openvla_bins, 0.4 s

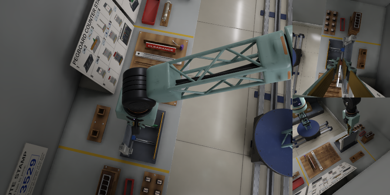R -37 101 879, -6 36 93, -98 -21 2, 12. Camera 1096, 0 -32 -95

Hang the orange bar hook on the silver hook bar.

129 129 129 128 128 128 39
